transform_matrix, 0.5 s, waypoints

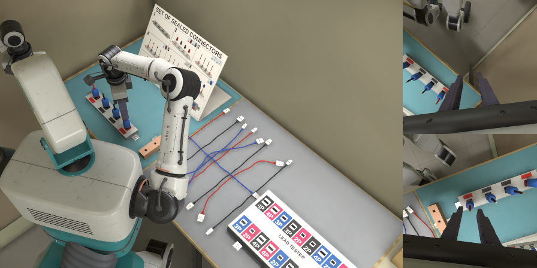R 425 40 117, 1 0 -100, 87 49 1, 35. L 371 311 194, 0 0 -100, -33 94 0, 34. Base. Camera -412 -464 1278, 57 15 -81, 26 -97 0
right matrix: -0.491 0.871 0.006 0.425 0.871 0.491 0.003 0.040 0.000 0.007 -1.000 0.117; gripper: 0.035
left matrix: -0.944 -0.330 0.002 0.371 -0.330 0.944 0.000 0.311 -0.002 -0.001 -1.000 0.194; gripper: 0.034
base: 0.000 0.000 0.000

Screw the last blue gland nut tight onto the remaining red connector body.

right matrix: -0.494 0.869 0.000 0.424 0.869 0.494 0.000 0.040 0.001 0.000 -1.000 0.154
left matrix: -0.946 -0.325 0.003 0.371 -0.325 0.946 0.002 0.310 -0.003 0.001 -1.000 0.193
